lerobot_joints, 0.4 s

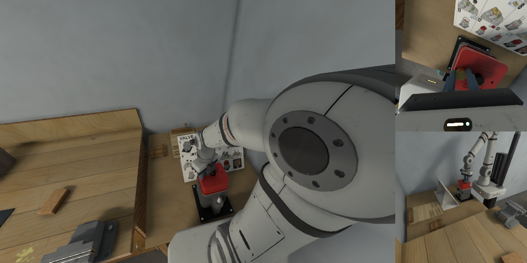R joints -6 -6 144 0 42 -23, 332 30 242, 0 0 -100, 49 -87 0, 25. Torso joints 523. Base. Camera 5 132 785, 75 -16 -64, -21 -98 0
{"j1.pos": -6.3, "j2.pos": -5.6, "j3.pos": 143.7, "j4.pos": -0.1, "j5.pos": 41.9, "j6.pos": -22.7, "grip.pos": 23, "t1.pos": 523.1, "forward.pos": 0.0, "left.pos": 0.0, "turn_left.pos": 0.0}

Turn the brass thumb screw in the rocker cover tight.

{"j1.pos": -5.9, "j2.pos": -5.2, "j3.pos": 143.2, "j4.pos": 0.5, "j5.pos": 41.9, "j6.pos": 26.1, "grip.pos": 0, "t1.pos": 523.2, "forward.pos": 0.1, "left.pos": 0.0, "turn_left.pos": 0.0}
